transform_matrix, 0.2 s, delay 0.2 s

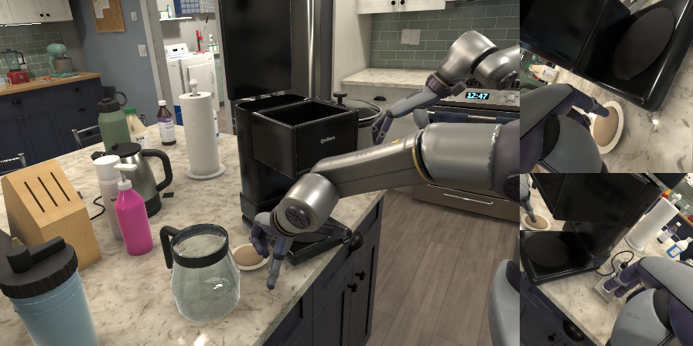R 372 -183 207, -1 1 -100, 100 -4 -1, 106, tips 16 -12 136, 28 115 137, 5 116 138, -18 116 134. L 615 152 46, 31 14 -94, -55 83 -5, 71, tips 17 12 136, 28 -115 137, 6 -36 99, -11 -31 88. Camera 358 709 535, 38 -83 -41, -92 -39 -6
right matrix: 0.038 0.999 -0.014 0.372 0.999 -0.038 0.010 -0.183 0.010 -0.015 -1.000 0.207; gripper: 0.106; thumb: 0.016 -0.012 0.136; index: 0.028 0.115 0.137; middle: 0.005 0.116 0.138; ring: -0.018 0.116 0.134
left matrix: -0.776 -0.550 0.309 0.615 -0.534 0.833 0.144 0.152 -0.337 -0.053 -0.940 0.046; gripper: 0.071; thumb: 0.017 0.012 0.136; index: 0.028 -0.115 0.137; middle: 0.006 -0.036 0.099; ring: -0.011 -0.031 0.088

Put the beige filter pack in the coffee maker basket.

right matrix: 0.038 0.999 -0.014 0.372 0.999 -0.038 0.011 -0.182 0.010 -0.015 -1.000 0.207; middle: 0.005 0.115 0.139
left matrix: -0.771 -0.558 0.308 0.635 -0.541 0.828 0.146 0.137 -0.337 -0.053 -0.940 0.033; gripper: 0.065; thumb: 0.017 0.008 0.137; index: 0.028 -0.112 0.139; middle: 0.005 -0.036 0.100
